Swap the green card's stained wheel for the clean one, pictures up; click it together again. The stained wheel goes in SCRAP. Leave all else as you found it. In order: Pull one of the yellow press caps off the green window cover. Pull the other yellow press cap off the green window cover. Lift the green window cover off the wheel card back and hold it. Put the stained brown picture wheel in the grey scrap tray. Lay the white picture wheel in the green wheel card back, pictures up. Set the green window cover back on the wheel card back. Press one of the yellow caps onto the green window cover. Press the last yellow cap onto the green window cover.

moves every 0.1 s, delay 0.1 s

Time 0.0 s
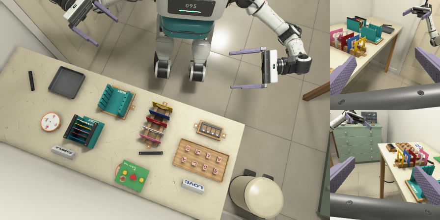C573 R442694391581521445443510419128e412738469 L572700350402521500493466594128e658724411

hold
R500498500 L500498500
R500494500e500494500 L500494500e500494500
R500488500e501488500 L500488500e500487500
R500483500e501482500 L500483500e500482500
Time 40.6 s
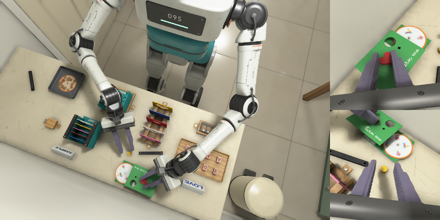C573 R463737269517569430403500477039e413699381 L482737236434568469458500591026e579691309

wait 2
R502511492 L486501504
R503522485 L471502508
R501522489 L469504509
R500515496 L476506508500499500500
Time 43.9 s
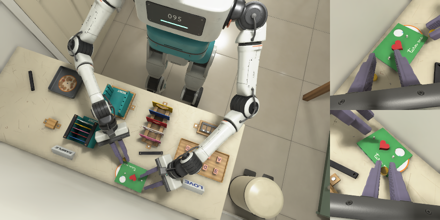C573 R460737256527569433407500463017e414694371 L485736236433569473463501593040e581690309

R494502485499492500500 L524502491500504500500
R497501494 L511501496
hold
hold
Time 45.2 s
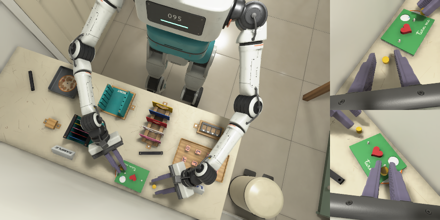C573 R459739247535568436412500453017e418691365 L493741231431569478469500595040e583690309

R504508491 L496514497500500500500
R501509497 L499507500
R501510500
R500513502501500501500
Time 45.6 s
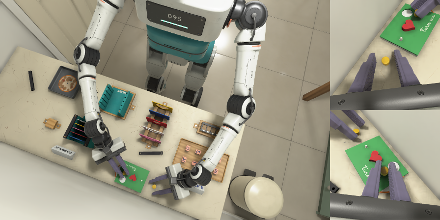C573 R461743243534569436412500453017e424690360 L491746230432569478469500595040e576690309

R500517505503500501500 L501500500
R499525508505500502500
R499531509506500502500 L500503499
R499532510507500502500 L499503498500500500460
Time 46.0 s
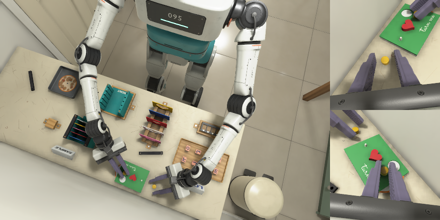C573 R461744243534568435412499453017e424691360 L492746231432569478469500595040e577690309

hold
hold
hold
hold
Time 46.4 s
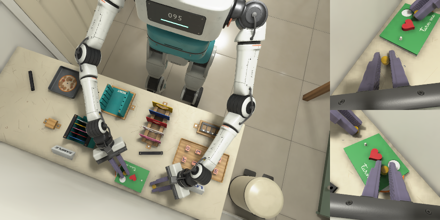C573 R461744243533568435411499453017e425691360 L491746231432569477469500595017e576690309

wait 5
L499503497
L499504497
hold
hold
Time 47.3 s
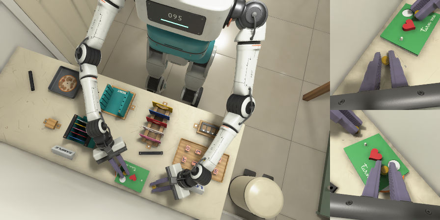C573 R461744243533568435412499453017e425691360 L491746230431569477469500595017e576690309

R499524508506499501500 L500492499
R500518506505499501500 L499481500
R500513504503500501500 L493478507
R500508503502500500500 L487485516
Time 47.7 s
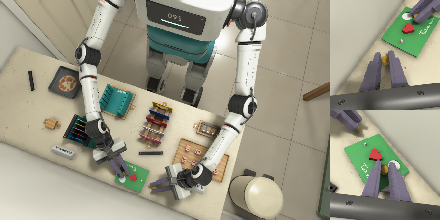C573 R461744243534568435412499453017e425691360 L491742230432569477469501595017e578689308

R500507503 L485495519500500501500
L485501518500500502500
L491502511
hold
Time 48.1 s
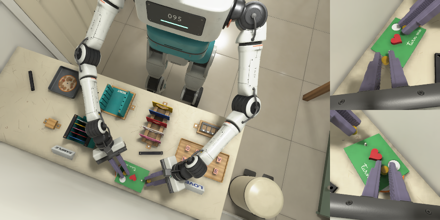C573 R461744243534568435412499453017e424691361 L485738238431569477469500595017e582691309

L500501500
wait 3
L500500500
hold
L501500500
hold
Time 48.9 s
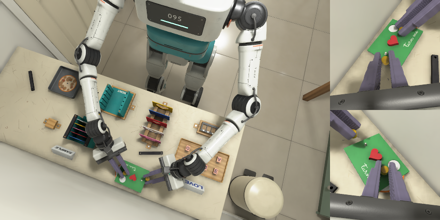C573 R461744243534568435412499453017e424691361 L484738239431568477469500595017e582691310

L500501500
hold
L493502498
L482504495
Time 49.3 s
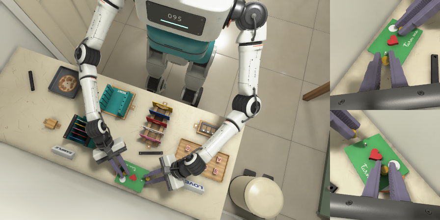C573 R461744243534568435412499453017e424691361 L484738239431568477469500595017e582691310

L480506495
L487509497
L495510497
L498510499
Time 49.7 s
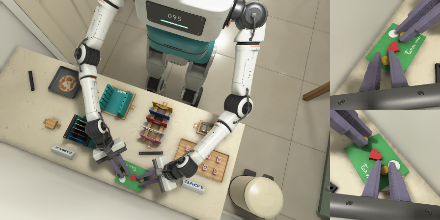C573 R461744243534568435412499453017e424691361 L478741237431568477469500595017e574690309

L500511501501500499500
L503515502502500498500
R500507502 L505522504502500496500
L506530506503500494500
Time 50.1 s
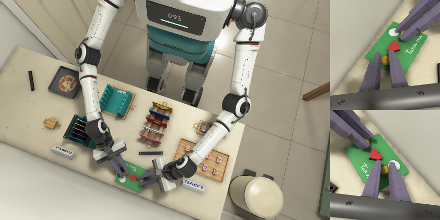C573 R461744243534568435412499453017e424691360 L477743237430568477469500595017e572691309

R500504502 L507533507
R500499501501500500500
R500497500
R500496499500499499500
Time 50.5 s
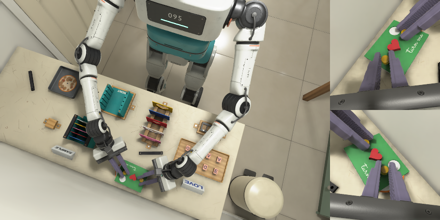C573 R461744244533568435411499454017e424691360 L477744237431568477469500595017e572691309

hold
hold
R500502500501500500500 L506524505
R499508501502500500500 L505519504503500496500
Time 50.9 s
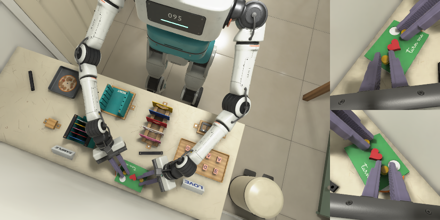C573 R461744244534568436412500453017e424691360 L477744237431568477469500595017e572691309

R499513503502500501500 L503514503502500497500
R498518504503500501500 L502508502501501498500
R498519505 L501503501501501499500
L500499500501500500500
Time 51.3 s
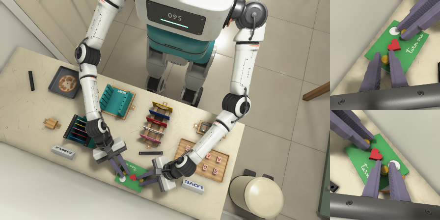C573 R461744244534568435412500453017e424691361 L477744237431568477469501595017e572691309

L500498500
hold
hold
R499509501502500501500
R500501499501500500525 L499499499500501501525
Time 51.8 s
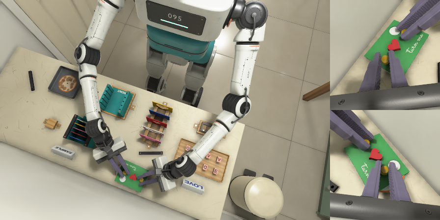C573 R461744244534568435412500453017e424692361 L477744237431569477468500595017e572691309

R500499498500500500500
L500500500500500500500
R500499500
R500499500
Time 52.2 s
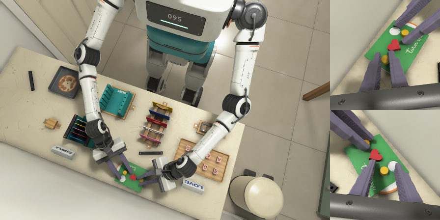C573 R461744243534568435412500453042e424691361 L477744237430568477469500595023e573691309

hold
R500498500 L500499500
R500489501 L501489500
R498478503 L504478501e508498498
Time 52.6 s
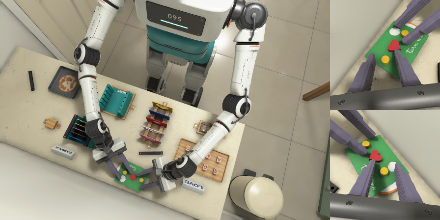C573 R461743243534568435412500453042e424691361 L477743237430568477469500595042e573691309

R494471510 L511471504e518497498
R491468517 L519468506
R490466521 L523466507
R489467522 L523468507
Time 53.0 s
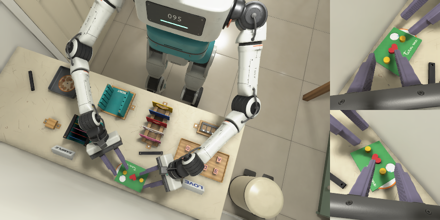C573 R458732248534568435412499453042e417688364 L482732238431568477469500595042e581689308

R490473519 L520473506
R493479515 L516478505
R496488508 L509488503
hold
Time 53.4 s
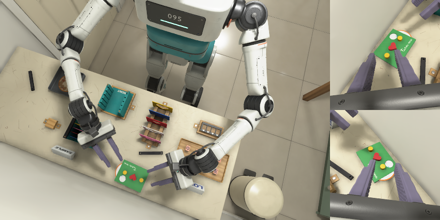C573 R454718256534568435412499453042e408684370 L492718241431568477469500595042e591686308

hold
hold
hold
hold
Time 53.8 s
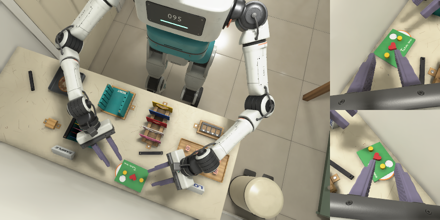C573 R454718257534568435412500453042e408684371 L492718242431568477469500595042e592686308

hold
hold
hold
hold
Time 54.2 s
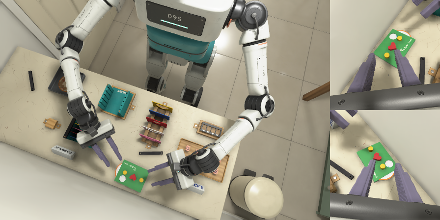C573 R454718257534568435412500453042e408684371 L492718242431568477469500595042e592686308

hold
hold
hold
hold
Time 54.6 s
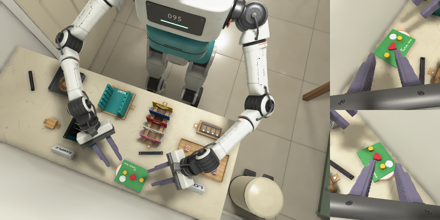C573 R454718257534568435412500453042e408684371 L492718242431568477469500595042e592686308

done
